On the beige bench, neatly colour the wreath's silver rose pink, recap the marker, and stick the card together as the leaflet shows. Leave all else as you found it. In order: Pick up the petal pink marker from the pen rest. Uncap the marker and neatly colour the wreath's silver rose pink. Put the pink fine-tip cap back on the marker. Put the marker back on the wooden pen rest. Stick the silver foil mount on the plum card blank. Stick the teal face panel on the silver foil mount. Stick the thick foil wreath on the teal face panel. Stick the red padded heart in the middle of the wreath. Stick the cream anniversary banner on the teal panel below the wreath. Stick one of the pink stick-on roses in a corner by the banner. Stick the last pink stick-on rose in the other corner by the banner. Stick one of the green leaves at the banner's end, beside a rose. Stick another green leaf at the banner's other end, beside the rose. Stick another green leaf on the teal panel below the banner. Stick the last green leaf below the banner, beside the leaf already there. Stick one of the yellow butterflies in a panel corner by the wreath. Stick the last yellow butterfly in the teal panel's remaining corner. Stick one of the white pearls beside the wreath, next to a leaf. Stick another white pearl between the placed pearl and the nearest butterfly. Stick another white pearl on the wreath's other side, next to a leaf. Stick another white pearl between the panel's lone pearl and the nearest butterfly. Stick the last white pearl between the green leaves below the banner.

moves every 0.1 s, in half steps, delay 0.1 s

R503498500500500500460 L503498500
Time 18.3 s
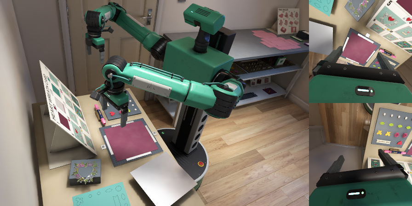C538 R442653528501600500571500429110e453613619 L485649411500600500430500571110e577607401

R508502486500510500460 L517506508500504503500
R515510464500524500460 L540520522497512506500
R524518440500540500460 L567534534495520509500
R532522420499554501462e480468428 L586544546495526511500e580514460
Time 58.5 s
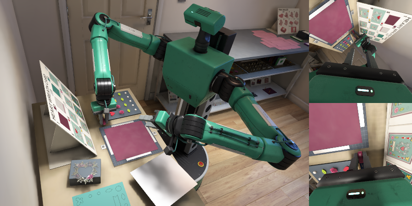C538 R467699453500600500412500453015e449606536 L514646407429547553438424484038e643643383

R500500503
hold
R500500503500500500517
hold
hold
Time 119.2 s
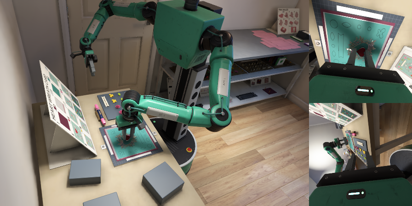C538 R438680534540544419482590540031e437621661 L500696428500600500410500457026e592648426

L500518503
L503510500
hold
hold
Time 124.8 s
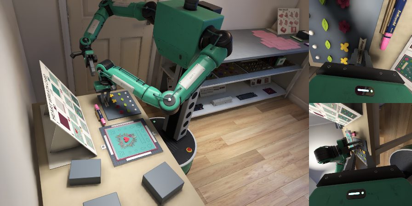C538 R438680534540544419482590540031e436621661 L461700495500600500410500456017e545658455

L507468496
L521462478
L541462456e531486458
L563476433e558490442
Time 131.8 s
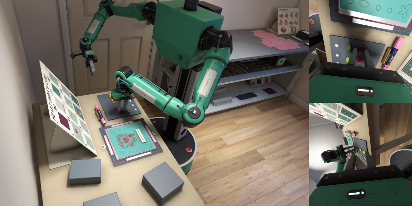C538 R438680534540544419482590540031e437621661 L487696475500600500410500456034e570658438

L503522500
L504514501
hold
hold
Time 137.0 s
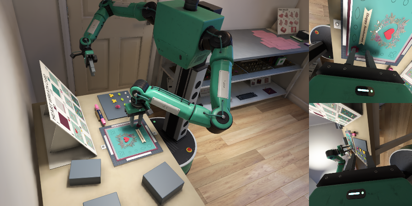C538 R438680534540544419482590540031e437621661 L507695451500600501410501456031e597653428

L501508499
L503508500
L503506500
hold
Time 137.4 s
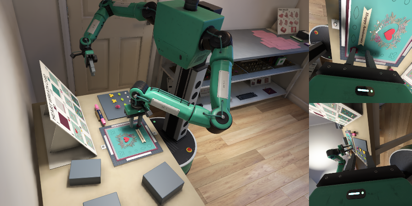C538 R438680534540544419482590540031e437621661 L507697450500600500410501456031e596654428

L503504500
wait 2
L503492500
L500480503
L489470517
L476470538
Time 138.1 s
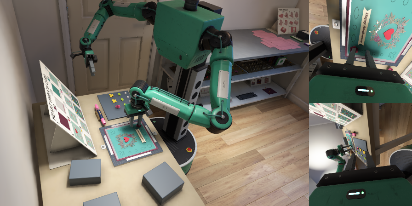C538 R438680534540544419482590540031e437621661 L507695450500600500410501456031e596653428

L458482562
L444494579e419512525
L438498587e410512531
L438498587e412514538
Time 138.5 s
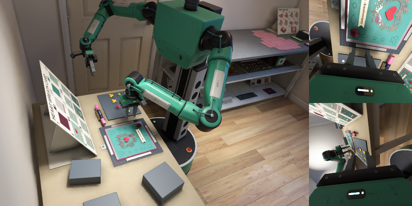C538 R438680534540544419482590540031e437621661 L498691463500600501410501456031e583655432

L443498584e416514542
L447500579e423510543
L461508559e444510536
L476514538e468508525
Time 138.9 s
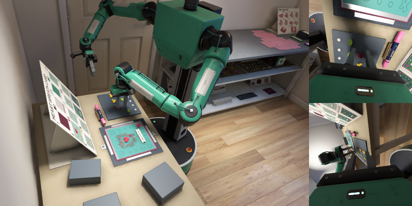C538 R438680534540544419482590540031e436621661 L484692481501600500410501456031e565658440

L491510516
hold
hold
hold
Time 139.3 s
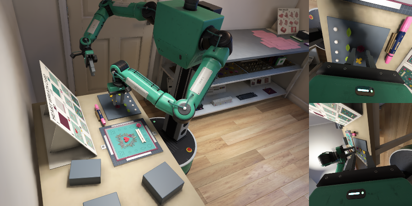C538 R438680534540544419482590540031e436621661 L480694486501600500410501456031e560659444

L501512499499500501505
L500524497
L501526499
L503522500
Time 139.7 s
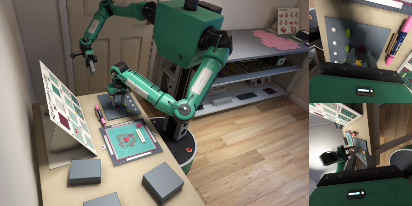C538 R438680534540544419482590540031e437621661 L480697486500600500410500456036e561660444

L503514500
hold
hold
hold
L503498500500500500486
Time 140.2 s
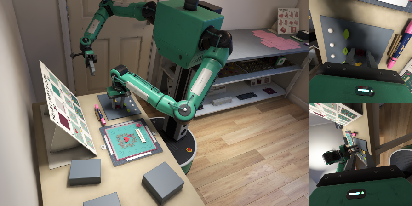C538 R438680534540544419482590540031e436621661 L480700486500600500410500456036e562661445

hold
hold
hold
L503490500
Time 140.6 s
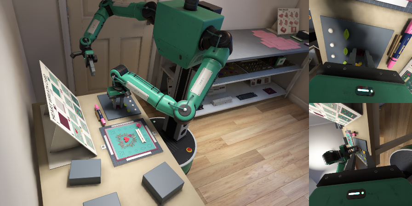C538 R438680534540544419482590540031e437621661 L480700486500600500410500456026e562661445

L503476500501500501494
L511464488
L527460468500500500500
L545468441
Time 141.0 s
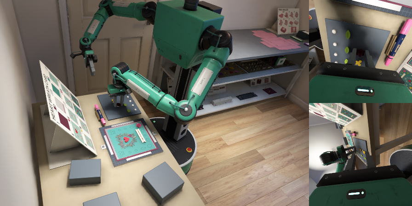C538 R438680534540544419482590540031e437621661 L482694484500600500410500456026e562660443

L563484416e572480450
L572496403e589478449
L575498400e593478456
L573498402e592478463
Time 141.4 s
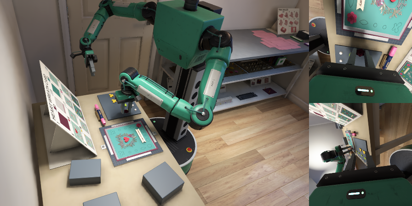C538 R438680534540544419482590540031e436621661 L495691465500600500410500456026e577656434

L573498402e592476469
L572498403e590472475
L573498402e588468479
L573500402
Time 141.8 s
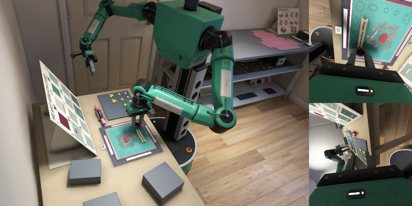C538 R438680534540544419482590540031e437621662 L511691444500600500410500456026e599650426

L571498404500502500500
L561504418
L541516445
L523518470
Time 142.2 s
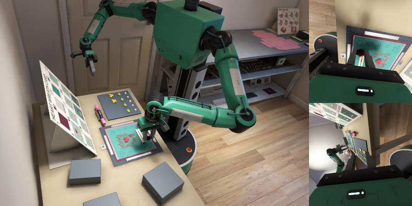C538 R438680534540544419482590540031e437621661 L525692424500600501410500457026e617644424

L510508490
hold
hold
hold
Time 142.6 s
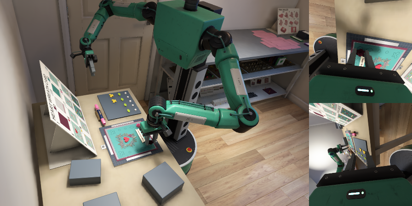C538 R438680534540544419482590540031e437621661 L526694422500600500410500457026e620644424

L503512503500498500500
L503524503500496500500
L503524503
L503516503
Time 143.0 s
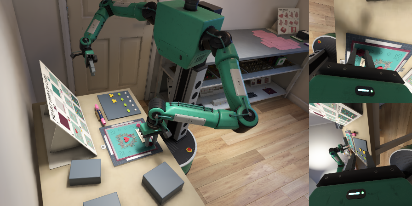C538 R438680534540544419482590540031e437621661 L527698422500600501411500455026e620645425

L501508501
hold
hold
hold
L501502501500500500510
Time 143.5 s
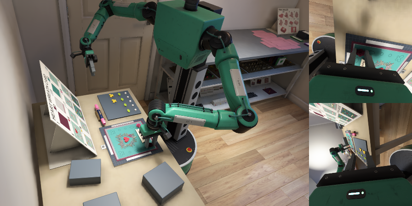C538 R438680534540544419482590540031e437621661 L527699422500600500411500455026e620645425

L501502501500500500505
hold
hold
L501488501
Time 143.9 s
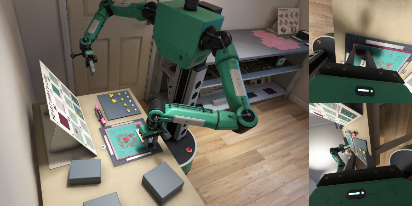C538 R438680534540544419482590540031e437621661 L527700422500600500411500455031e620646425

L501472501
L499470499
L496482496
L487494493
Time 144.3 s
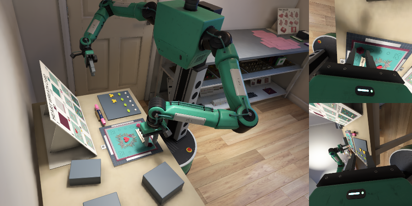C538 R438680534540544419482590540031e437621661 L526695422500600500411500455031e619644425

L480500489
L481502491
L491502495
L499504499e491496497
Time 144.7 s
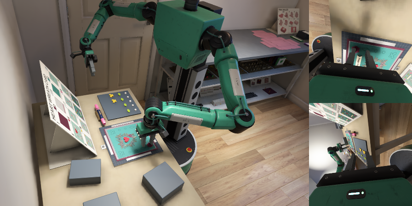C538 R438680534540544419482590540031e437621661 L523695420500600501411500455031e615645424

L500508500
L501508501
L503506503
L501504501
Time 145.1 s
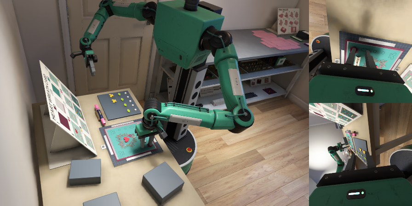C538 R438680534540544419482590540031e437621661 L522697420500600500411500455031e615645424

hold
hold
L503490500
L500476506
L490468529
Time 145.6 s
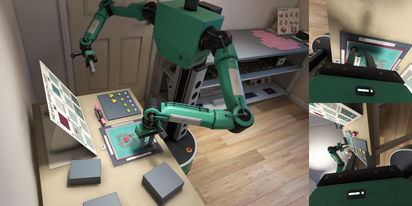C538 R438681534540544419482590540031e436621661 L522695420500600501411500455031e615645424

L478472559
L466484586
L459494605
L457500610e432528513
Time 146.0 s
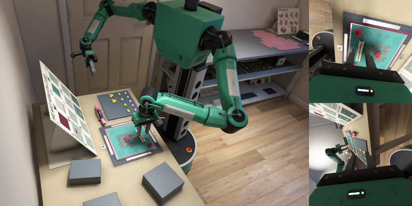C538 R438680534540544419482590540031e437621661 L516691435500600500411500455031e609646424

L455500612e427526516
L455498609
L455498612
L457500610500502500500
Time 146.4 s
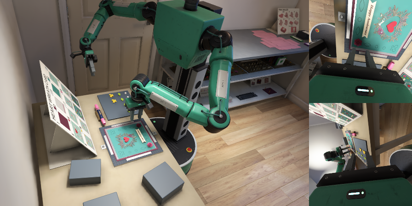C538 R438680534540544419482590540031e437621661 L505691459500600500411500455031e594653428

L459500605
L470508579
L482514549e465512519
L495510523
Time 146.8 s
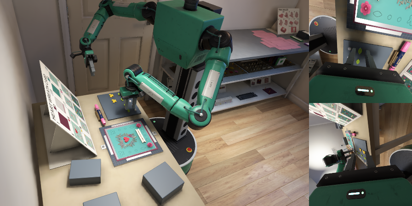C538 R438681534540544419482590540031e437621661 L497693479501600500410500456031e577659436

hold
L503500500
hold
hold
hold
